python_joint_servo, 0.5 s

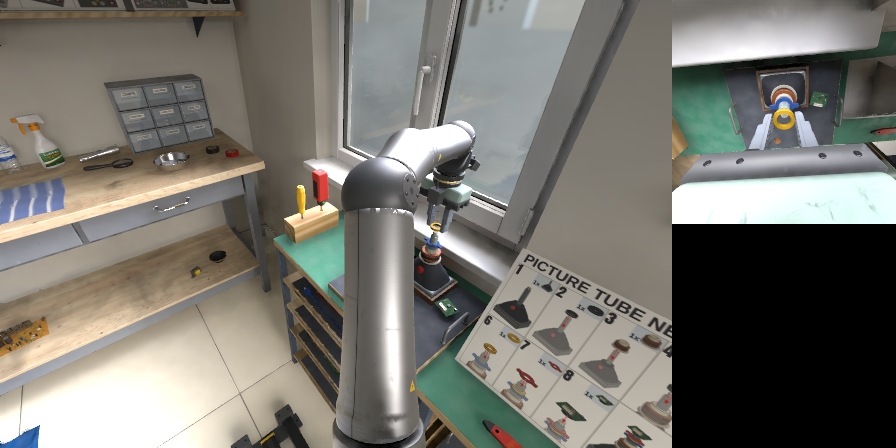R joints 32 39 -44 71 26 80 16, 361 -505 226, -1 -1 -100, -100 0 1, 31. Torso joints 432. Camera 3 97 681, 65 -50 -57, -61 -80 0
arm.servo_j([0.560, 0.687, -0.774, 1.237, 0.459, 1.389, 0.274])
arm.gripper.move(0.031)
torso.move(0.432)

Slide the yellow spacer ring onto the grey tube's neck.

arm.servo_j([0.556, 0.712, -0.753, 1.319, 0.475, 1.287, 0.256])
arm.gripper.move(0.018)
